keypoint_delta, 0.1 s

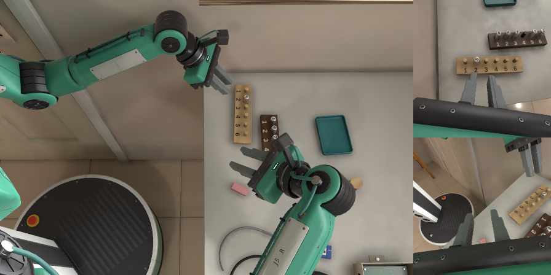R 73 711 242, -63 61 48, 60 -1 80, 30. L 46 777 462, 59 79 -16, -26 0 -97, 19. Camera 870, 0 92 38, 100 0 0

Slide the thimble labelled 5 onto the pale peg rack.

done
